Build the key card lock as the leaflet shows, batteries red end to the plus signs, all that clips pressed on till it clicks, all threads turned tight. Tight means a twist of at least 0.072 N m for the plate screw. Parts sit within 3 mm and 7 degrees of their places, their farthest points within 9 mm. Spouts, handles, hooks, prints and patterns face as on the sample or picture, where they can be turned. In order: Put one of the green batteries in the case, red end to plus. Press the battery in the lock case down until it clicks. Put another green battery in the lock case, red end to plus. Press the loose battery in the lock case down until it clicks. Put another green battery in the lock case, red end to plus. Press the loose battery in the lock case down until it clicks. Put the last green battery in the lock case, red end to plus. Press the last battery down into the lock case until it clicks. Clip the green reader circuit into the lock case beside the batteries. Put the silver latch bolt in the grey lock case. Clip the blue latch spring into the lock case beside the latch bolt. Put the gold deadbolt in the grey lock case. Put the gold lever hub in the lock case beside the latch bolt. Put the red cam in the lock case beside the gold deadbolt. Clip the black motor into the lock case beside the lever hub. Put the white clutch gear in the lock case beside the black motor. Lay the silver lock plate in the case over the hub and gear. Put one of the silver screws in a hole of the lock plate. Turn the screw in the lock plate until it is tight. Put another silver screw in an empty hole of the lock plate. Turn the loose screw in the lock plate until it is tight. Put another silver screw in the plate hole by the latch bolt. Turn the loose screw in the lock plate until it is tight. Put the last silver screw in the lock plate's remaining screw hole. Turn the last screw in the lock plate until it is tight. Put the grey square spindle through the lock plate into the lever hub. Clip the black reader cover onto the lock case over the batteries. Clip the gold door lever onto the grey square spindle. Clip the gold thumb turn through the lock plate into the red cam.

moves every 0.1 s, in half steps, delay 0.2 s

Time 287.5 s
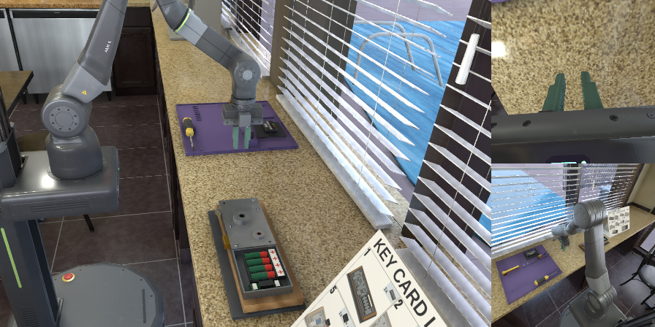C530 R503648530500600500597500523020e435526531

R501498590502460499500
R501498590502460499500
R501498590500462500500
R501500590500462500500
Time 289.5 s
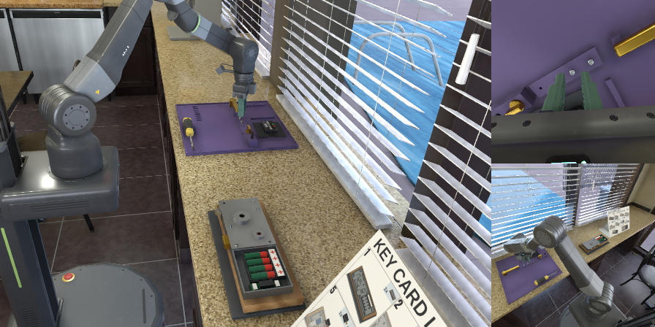C530 R504656602500600500524500597020e438542566

hold
R500498496
R502498495
hold
R498498496
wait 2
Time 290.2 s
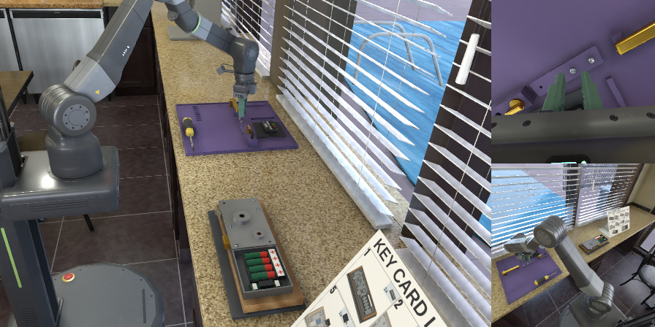C530 R504656602500600500524500597020e439542566

R499508498
R499518498
R499526498
R499526498
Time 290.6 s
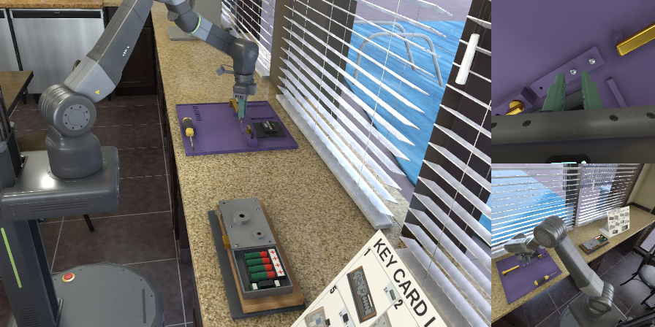C530 R504658602500600500525500597020e439542566

R499520498
R499512498
hold
R498500496
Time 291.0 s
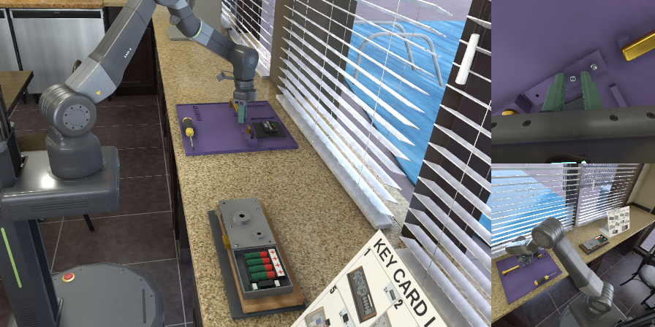C530 R504663602500600500525500597020e441545568

hold
hold
R499498498500500500480
hold
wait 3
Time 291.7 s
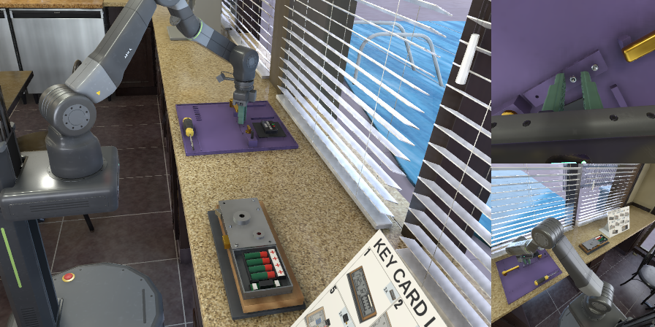C530 R504663602500600500525500597019e441545568

hold
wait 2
R499484498
R498466496500498500500
R496452493500488500500
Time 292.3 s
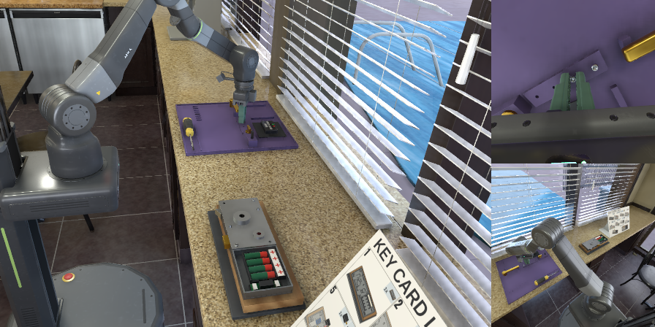C530 R504663602500600500525500597008e441545568

R497446486500476500500
R497446470500468500500
R495450453501464502500
R494462438501464502500
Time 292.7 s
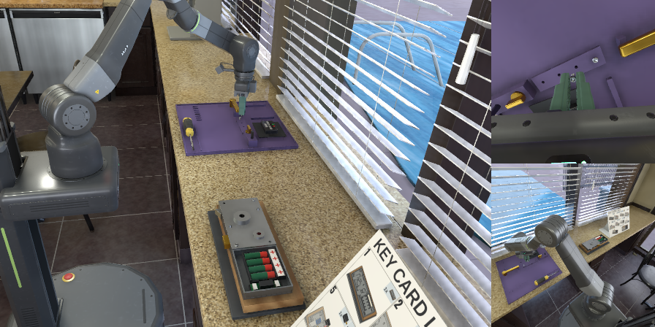C530 R504651599500600500509500600008e437539563

R492476430500462500500
R492486425499462498500
R492492425500462500500
R492496425498462501500
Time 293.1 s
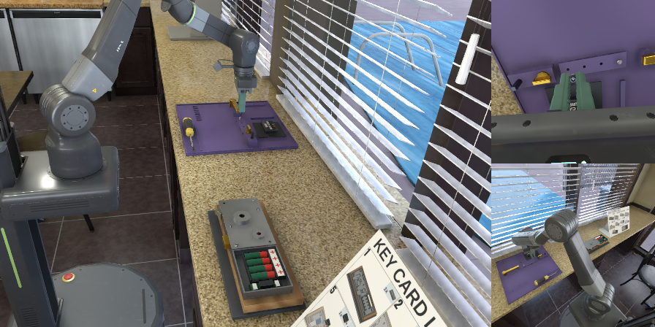C530 R503646587500600501484499599008e435534556

R492500425498464501500
R493498427500464500500
R493498427500462500500
R490498426499462498500
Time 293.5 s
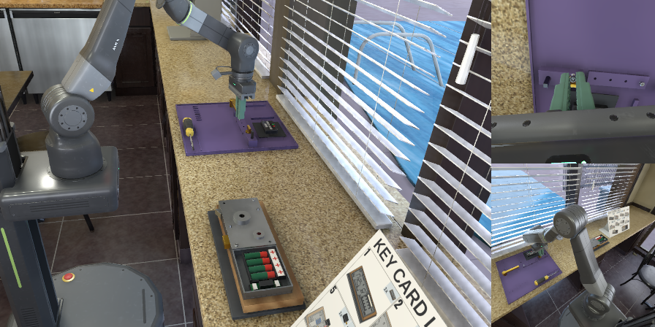C530 R501646569499600500455499589008e433529546

R490500426499462498500
R492498425500462500500
R493498427500462500500
R493498427500464500500
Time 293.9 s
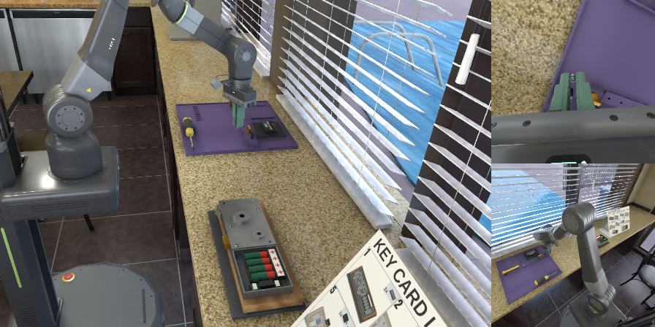C530 R500645553500600500431500573008e431526539

R490498426498464501500
R490500426498462501500
R491500428499462498500
R493498427499462498500
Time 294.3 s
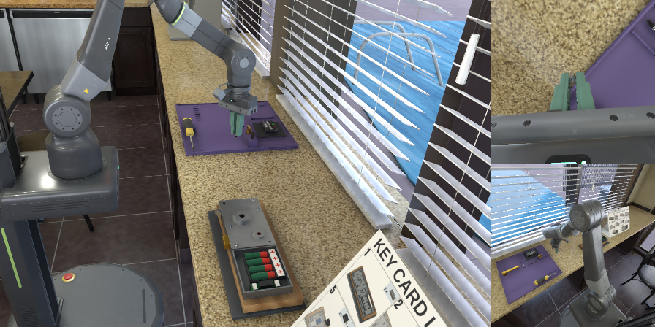C530 R499646537499600500414499551008e431524532

R493498427500462500500
R491498428500462500500
R491498428500462500500
R490498426497462499500
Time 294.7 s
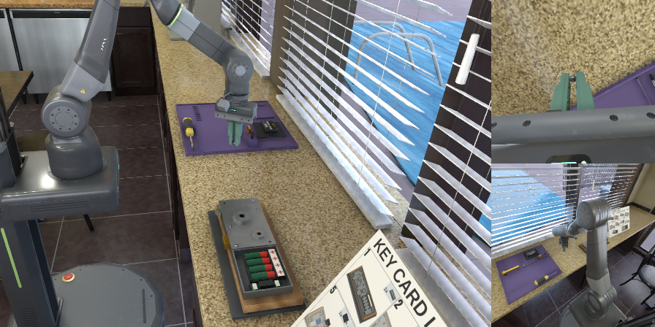C530 R498646521500600501403500524008e430523525

R492500425497462499500
R491500428500462500500
R491498428500464500500
R491498428500464500500
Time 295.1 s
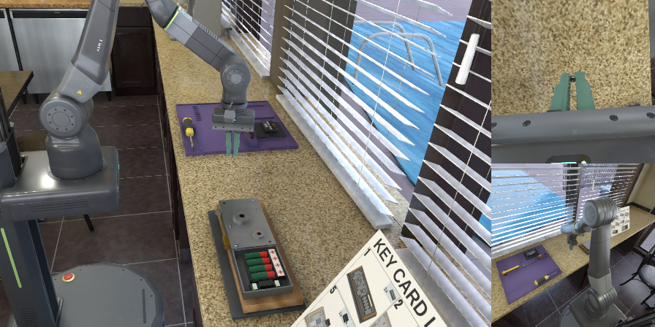C530 R496646505500600500400500496008e430523519

R491498428498462501500
R493500427498462501500
R494500429499462498500
R492500430499462498500
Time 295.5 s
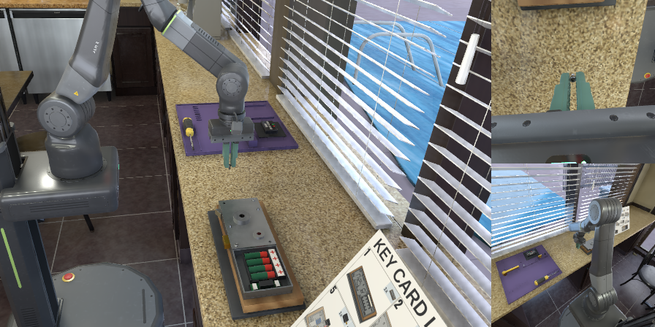C530 R495645491499600500404499472008e431523514

R491498428500462500500
R491500428500462500500
R493502431499464498500
R491506441497468499500
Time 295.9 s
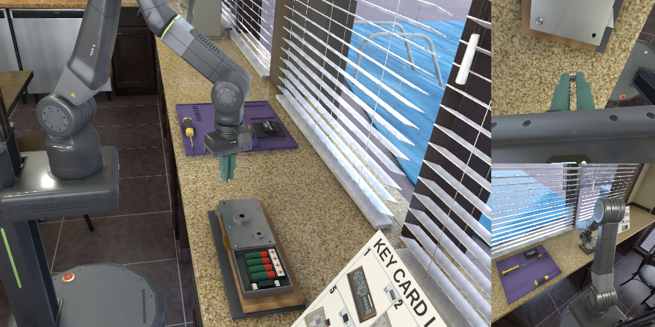C530 R494646475500600501416500446008e432524507

R492510452498474501500
R497514472500484500500
R499516489500492500500
R497510499
